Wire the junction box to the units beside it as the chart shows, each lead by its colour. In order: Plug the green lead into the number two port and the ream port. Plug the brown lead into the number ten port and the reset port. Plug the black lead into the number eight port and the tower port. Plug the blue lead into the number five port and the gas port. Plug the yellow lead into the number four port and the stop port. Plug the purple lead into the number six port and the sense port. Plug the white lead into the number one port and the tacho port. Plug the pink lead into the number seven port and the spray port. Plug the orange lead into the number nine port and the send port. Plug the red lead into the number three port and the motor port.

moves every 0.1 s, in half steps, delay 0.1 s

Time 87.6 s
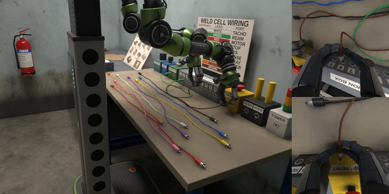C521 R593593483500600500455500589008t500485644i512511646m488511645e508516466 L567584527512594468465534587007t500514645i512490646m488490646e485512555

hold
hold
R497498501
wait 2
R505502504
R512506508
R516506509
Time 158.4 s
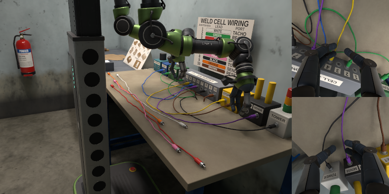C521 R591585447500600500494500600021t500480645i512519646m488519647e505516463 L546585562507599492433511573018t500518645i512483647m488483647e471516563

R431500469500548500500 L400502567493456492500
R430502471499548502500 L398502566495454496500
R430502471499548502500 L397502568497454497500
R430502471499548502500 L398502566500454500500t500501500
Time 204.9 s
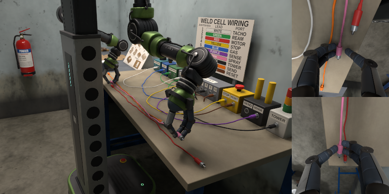C521 R529589409500600500585500552007t500486644i512511645m488510646e497516488 L447602587499600500415500448020t500520645i512482646m488482646e396504562

Li500504501m500504501
Lm500504501
Lt500496500i500504500m500504500
Li500504500m500505500
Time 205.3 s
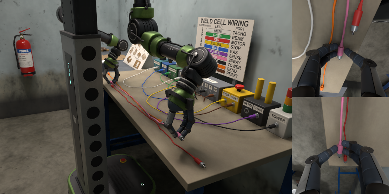C521 R529589408500600500585500552007t500486644i512511645m488510646e497516488 L447602587500600500415500448015t500518645i512486646m488486646e396504562

Lt500496500i500504500
Li500504500
Lt500496499i500503499m500503499
Lt500484493i500512495m500512495
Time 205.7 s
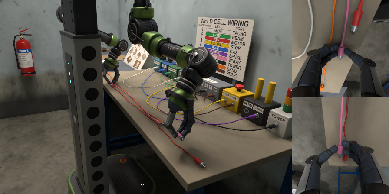C521 R529589408500600500585500552007t500486644i512511645m488510646e497516488 L447602587500600500415500448012t500517645i512488646m488487647e396504562

Lt500474486i500520490m500520490
R501498506500498500500 L501506503t500472484i500522489m500522489
R501498513500496500500 L499492502499500497500i500521490
R506498528500492500500 L503466502500502496500t500474486
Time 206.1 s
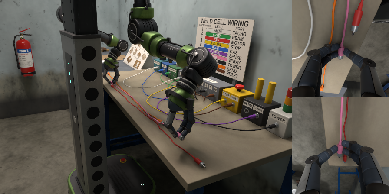C521 R529589409500600500585500553007t500486644i512511645m488510646e497517488 L447602587500600500415500448008t500515643i512490645m488489645e396504562

R510498544500486500500 L511432505503506495500
R517498567500478500500 L529420506505514492500
R524496586500470500500 L549434509506526490500
R526496604500466500500 L565458513505538489500
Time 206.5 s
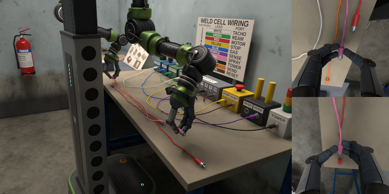C521 R531589416500600500580500560007t500486644i512511645m488510646e494516492 L449593587503600502413504452008t500514643i512489645m488489645e392502562

R531496616500462500500t500520490 L576478515503544488500
R532498622501460498500t500523488i500483492m500483492 L581488513503548488500
R534498623501458498500t500525486i500481491m500481491 L584494513503548488500
R534498623501458498500t500526485i500479489m500479489 L584494513502548489500
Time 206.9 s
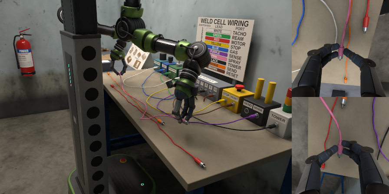C521 R536588435500600500566500575007t500487643i512511645m488511646e484515500 L462589590510599502404511474008t500514643i512489645m488489645e393504571

R535498624501458498500i500479490 L584496513502548489500
R536496622503460499500t500525486 L584494513501550491500
R536498622503460499500 L584496513500550493500
R538498623503460499500 L583496515500550496500
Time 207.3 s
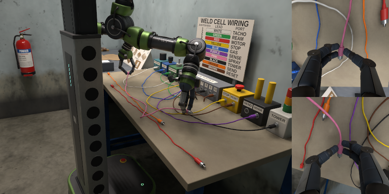C521 R542587455500600499546501589007t500487643i512511645m488511646e472513499 L476588592516599499401516501008t500514643i512489645m488489645e401509577

R538498623503460499500 L585496516501550498500
R536496622503458499500 L586494514500550500500
R531496624503458499500 L586494514502550501500
R530496625503458499500 L586494514502550504500
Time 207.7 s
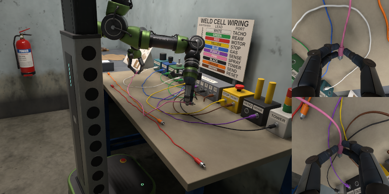C521 R548587474500600499525501597007t500487643i512511645m488511646e468512490 L489588594516598494406517529008t500514643i512489645m488489645e412513580

R530496625503456499500 L586494514505548508500
R531496626503456499500 L584494513506548509500
R531498626502456501500 L582494512509546513500
R533498627502458501500 L582496512510546514500
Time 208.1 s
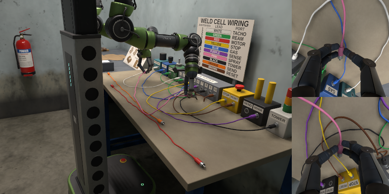C521 R553586494500600499501501600007t500487643i512511645m488511646e473513482 L503587596511599493417513554008t500514643i512489645m488489645e425516582

R531496626502458501500 L582494512511548512500
R533496627503458499500 L584494513511548509500t500475487i500522489
R533494627503458499500 L582494512508550505500
R533496625503460499500 L584494513507550504500
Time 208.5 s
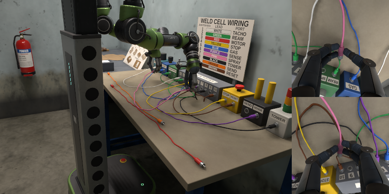C521 R558586515500600499477501597006t500487643i512511645m488511646e484515482 L517586599502600497434504575008t500514643i512489645m488489645e440516584

R531500616502462501500 L584496513505550503500
R532514599502468501500 L581506513504544500500
R536530575502478501500 L576526517503534499500
R535538550503486499500 L565538517501522498500
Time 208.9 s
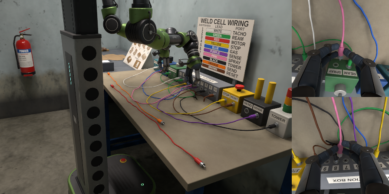C521 R564587533500600499458501591006t500487643i512511645m488511646e495516488 L530587601500600499456501590008t500514643i512489645m488489645e452515584

R528536530 L547540515501512498500
R519526514 L527530510
R508514505t500523488i500481491m500480491 L511518505
R502506501t500518492i500485493m500485493
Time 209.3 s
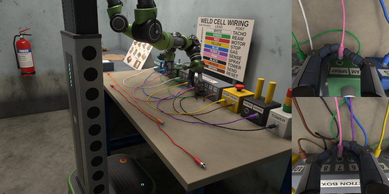C521 R569593538500600500454500589006t500487643i512511645m488511646e500516494 L538593603500600500462500593008t500514643i512489645m488489645e461514584

Rt500517492 L500502500
Ri500486494 L498500499500500500500
hold
hold
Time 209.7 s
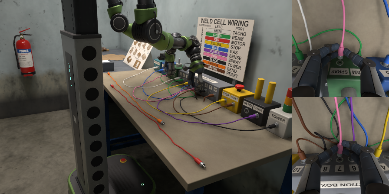C521 R569593538500600500454500589007t500487643i512511646m488511646e501516495 L539593604500600500462500593008t500514643i512489645m488489645e462513584

hold
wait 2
R497498498 L496498500
hold
hold
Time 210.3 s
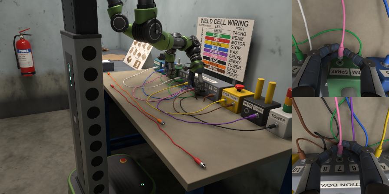C521 R569593538500600500454500589007t500487643i512511646m488511646e501516495 L539593603500600500462500593008t500514643i512489645m488489645e462513584

hold
R501500498500494500500 L505500503500498500500
R503504499498488499500 L511502505
R506504499498484499500 L511502505500496500500
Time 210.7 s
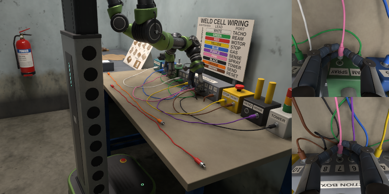C521 R569593538500600500453500588007t500487643i512511646m488511646e501516494 L539594604500600500462500592008t500514643i512489645m488489645e462513584

R507504500500486500500 L508502503500498500500
R509502501500490500500 L505502503
R509502501500494500500 L505500503
R508500503 L505500503
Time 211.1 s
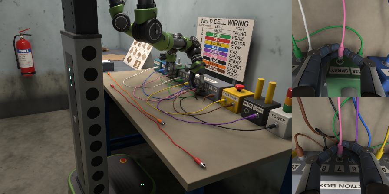C521 R570594538500600500447500585007t500487643i512511646m488511646e501516494 L541594604500600500461500592008t500514643i512489645m488489645e465513585

R505498503 L505500503
R505498503 L505500503
R505498503 L505498503
R505498503 L505498503
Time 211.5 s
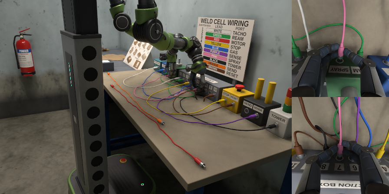C521 R571594538500600500446500584007t500487643i512511646m488511646e502516495 L542594605500600500461500592008t500514643i512489645m488489645e466512585

R508498503 L506498502
R508498503t500520490i500483492m500483492 L508498503i500523488
R510498504t500523488i500481491m500480491 L510496504
R511498505t500525486i500479489m500478489 L508496505
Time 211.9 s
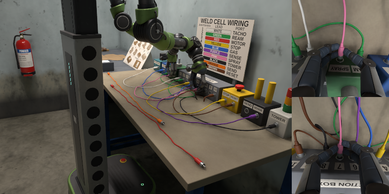C521 R572594538500600500446500584007t500487643i512511646m488511646e502516496 L542594605500600500461500592008t500514643i512490645m488489645e467512585

R513498506 L511496505
R516496505501500498500 L513496506
R517496506 L515496507
R519496507 L517496506
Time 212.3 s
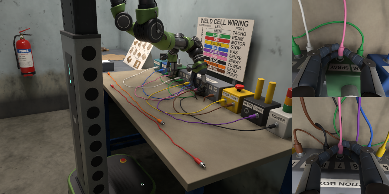C521 R573594538499600499446500584006t500488643i512511646m488511646e503516497 L543594606499600499461500592008t500514643i512490645m488489645e469511585

R521496508 L519496507
R522496509 L521496508
R521498508 L522496509
R513498506 L517498506
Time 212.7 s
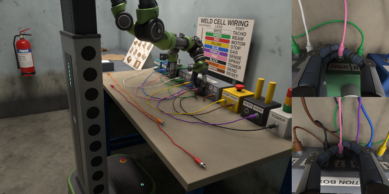C521 R574594539499600499445500584006t500488643i512512646m488511646e504516498 L543594606499600499461500592008t500514643i512490645m488489645e470511585

R505498503 L506500502t500474486i500521490
R499500502 L497500498
R494500498 L493500496
R497500501 L497500498
